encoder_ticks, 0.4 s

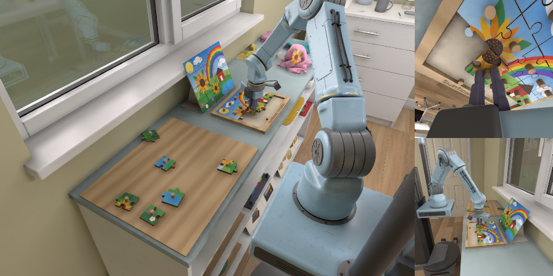R joints 59 47 21 105 -39 38 -88, 424 -357 846, 0 0 -100, 85 -53 0, 11. Torso joints 530. Base. Camera 72 604 1504, 40 -67 -63, -86 -51 0
2719,2585,2285,3243,1609,2483,1050,11,530,0,0,2048

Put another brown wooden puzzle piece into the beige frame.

2719,2587,2282,3246,1609,2475,1054,7,530,0,0,2048
